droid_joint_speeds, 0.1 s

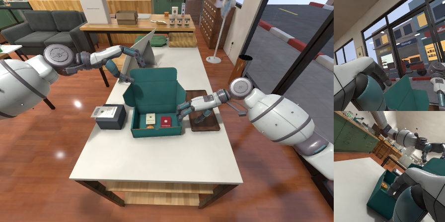R joints 64 47 -39 107 105 -66 -61, 630 -111 876, 5 37 -93, -8 93 36, 71, tips 21 13 153, 30 104 154, 6 105 154. L joints 86 61 -56 107 128 -32 -31, 723 129 1078, 8 -70 -71, -56 56 -61, 60, tips 21 -18 153, 30 -98 155, 6 -99 155. Torso joints 421. Base. Head 0 47. Camera 220 -1 1373, 68 0 -73, 0 -100 0

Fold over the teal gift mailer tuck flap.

[0.00, 0.00, 0.01, -0.01, 0.01, 0.00, -0.01, 0.42, 0.000, 0.000, 0.000, -0.010, -0.006, -0.001, 0.000, 0.000, 0.000, -0.12, -0.13, 0.02, 0.01, -0.10, 0.11, -0.16, 0.53, 0.001, -0.015, 0.000, 0.000, 0.014, 0.000, 0.000, 0.000, 0.000, -0.001, 0.000, 0.000, 0.00, 0.00, 0.00]
